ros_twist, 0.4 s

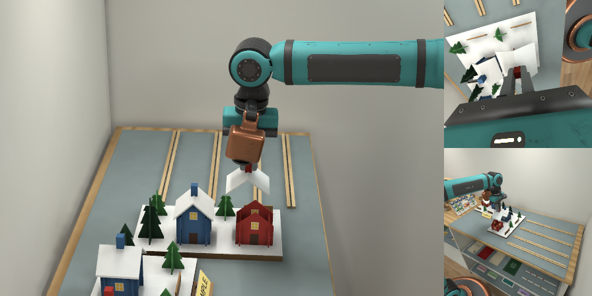R 547 -217 192, 0 -1 -100, -97 26 0, 13. Base. Camera 916 1109 893, -21 -88 -44, -98 22 2

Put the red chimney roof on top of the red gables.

twist: {linear: {x: -0.013, y: 0.025, z: -0.122}, angular: {x: 0.00, y: 0.00, z: 0.00}}
gripper: {position: 0.007}
cmd_vel: {linear: {x: 0.000, y: 0.000}, angular: {z: 0.000}}
